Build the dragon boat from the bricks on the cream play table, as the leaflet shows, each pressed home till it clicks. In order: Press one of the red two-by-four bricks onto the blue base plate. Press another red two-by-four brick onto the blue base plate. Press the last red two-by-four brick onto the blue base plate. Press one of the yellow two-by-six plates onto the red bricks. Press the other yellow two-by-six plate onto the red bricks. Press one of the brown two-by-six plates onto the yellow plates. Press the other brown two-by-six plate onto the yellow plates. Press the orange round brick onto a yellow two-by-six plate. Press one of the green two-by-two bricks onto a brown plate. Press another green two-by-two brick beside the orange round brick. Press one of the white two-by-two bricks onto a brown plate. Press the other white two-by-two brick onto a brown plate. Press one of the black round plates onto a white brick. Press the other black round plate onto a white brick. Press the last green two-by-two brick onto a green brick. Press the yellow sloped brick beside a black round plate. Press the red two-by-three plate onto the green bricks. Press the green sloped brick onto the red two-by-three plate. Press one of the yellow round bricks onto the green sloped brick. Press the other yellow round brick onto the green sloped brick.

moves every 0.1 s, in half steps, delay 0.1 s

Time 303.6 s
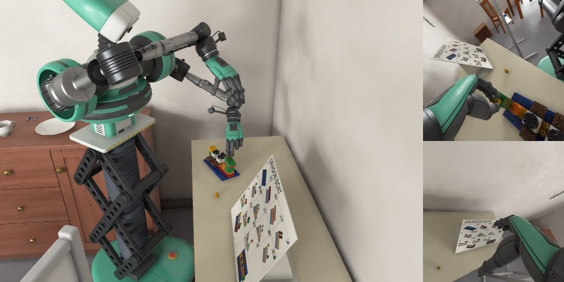C530 R509620532499600501579501439096t515488623i521606624m504606625r487607622l472604602e438572478 L515714594500600495505505600007t515464624i524443625m506443625r490457556l478458551e455641666

hold
hold
L498502500
hold
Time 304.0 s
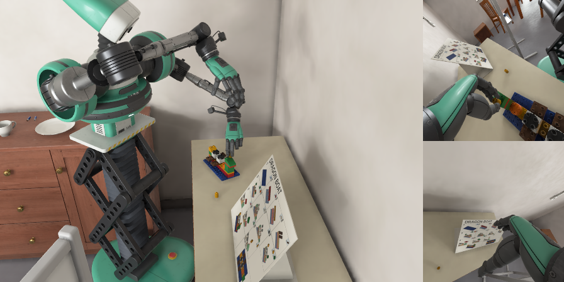C530 R509620532499600501579501438096t515488623i521606624m504606625r487607622l472604602e438572478 L514714594500600495505505600007t515464624i524443625m506443625r490457556l478458551e455641666

hold
hold
L498506500
L498510500
L498512500
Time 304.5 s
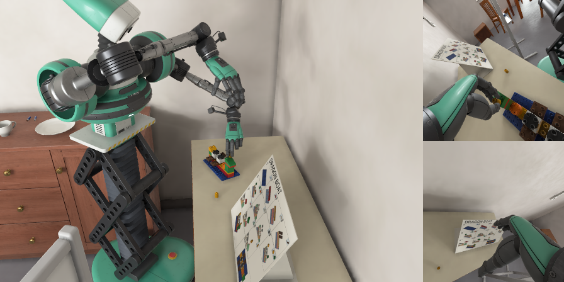C530 R509620532499600501579501438096t515488623i521606624m504606625r487607622l472604602e438572478 L514714594500600495505505600007t515464624i524443625m506443625r490457556l478458551e455641666

L498516500t503484494
hold
hold
L498504500
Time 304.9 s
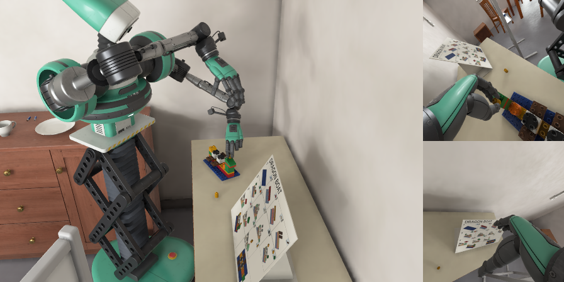C530 R509620532499600501579501439096t515488623i521606624m504606625r487607622l472604602e438572478 L514715594500600495505505600006t515465624i524443625m506443624r490457556l478458551e455642666

L498502500
L498500500
L498498500
hold
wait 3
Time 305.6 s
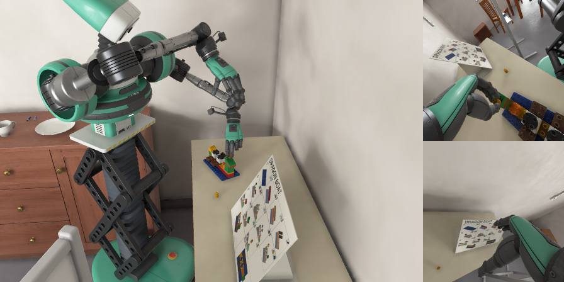C530 R509620532499600501579501438096t515488623i521606624m504606625r487607622l472604602e438572478 L514715594500600495505505600006t515464624i524443625m506443625r490457556l478458551e455641666

Lt504483495i498510496
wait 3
L500496500498500500500
L500494500
L500494500
hold
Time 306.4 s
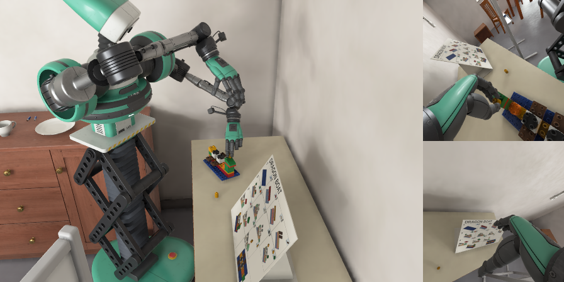C530 R509620532499600501579501439096t515488623i521606624m504606625r487607622l472604602e438572478 L514714594500600494505506600006t515464624i525443625m506443625r490457556l478458551e455641666

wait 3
L500500500t502492497i498505498m500503498
Lt499500500i500501500m500501500
L500500500t500501500i500499500m500499500
L500496500t500501500i500499500m500498500
L500482500t500502500i500498500m500498500
